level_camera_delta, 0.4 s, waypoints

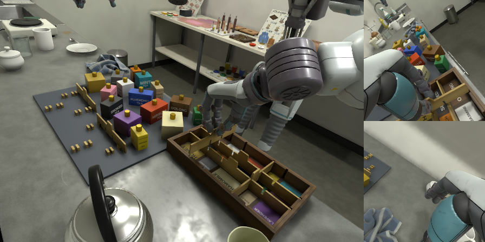R -342 177 1085, 0 100 0, -76 0 -64, 119, tips 21 -14 152, 30 130 154, 6 130 155. L 126 340 483, -7 100 7, 64 9 -76, 0, tips 21 -47 152, 34 -67 154, 8 -67 154. Base. Camera 1339, 6 56 82, 99 -10 0

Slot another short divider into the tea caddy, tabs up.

R500500500t500500500 L500503502498497500500t501492498i499503499m500503499 B500500500
